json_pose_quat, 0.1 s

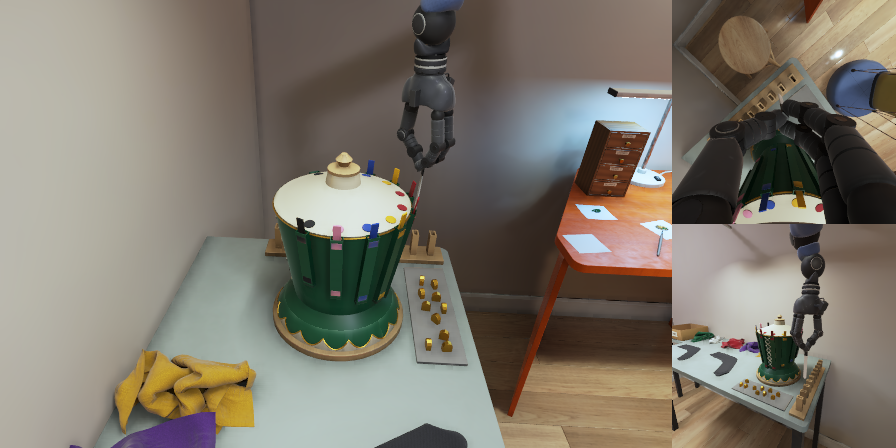R 751 -203 253, -5 -3 -100, -99 15 4, 0, tips 0 -8 175, 15 7 177, -15 4 177. Base. Camera 371 604 619, 51 -69 -52, -79 -61 3
{"arm": {"position": [0.751, -0.203, 0.253], "rotation": [0.026, 0.652, -0.757, -0.005], "gripper": 0.000, "thumb": [0.000, -0.008, 0.175], "index": [0.015, 0.007, 0.177], "middle": [-0.015, 0.004, 0.177]}, "base": [0.000, 0.000, 0.000]}

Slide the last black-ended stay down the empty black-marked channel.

{"arm": {"position": [0.772, -0.181, 0.301], "rotation": [0.026, 0.749, -0.662, -0.011], "thumb": [0.000, -0.001, 0.172], "index": [0.015, 0.001, 0.175], "middle": [-0.015, 0.000, 0.175]}}
